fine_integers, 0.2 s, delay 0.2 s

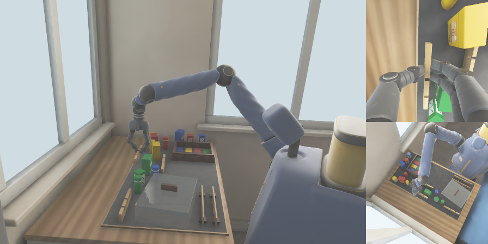R 819 48 104, 0 1 -100, -89 -46 0, 6, tips 0 -14 175, 15 14 177, -15 15 177. Base. Camera -16 1051 672, 47 -83 -30, -86 -50 4
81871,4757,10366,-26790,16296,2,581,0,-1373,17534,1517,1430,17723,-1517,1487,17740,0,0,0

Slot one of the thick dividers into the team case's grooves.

79544,-1111,16655,-26930,16217,56,0,0,802,16437,1517,-250,16964,-1517,-401,16943,4,11,1
